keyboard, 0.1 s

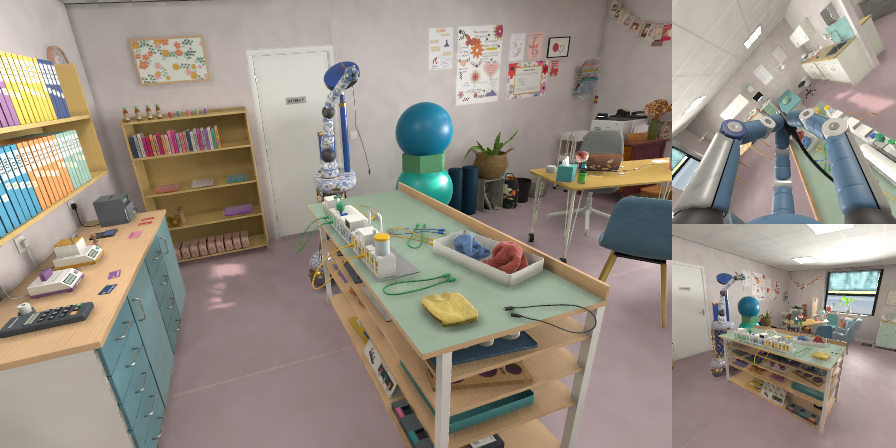R 108 -51 2390, 5 0 -100, -29 96 -1, 8, tips 0 -9 144, 13 5 145, -12 5 146. Base. Camera 1660, -3 36 93, 100 8 0

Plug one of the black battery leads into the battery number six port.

> x8 B 0 -4 0.5
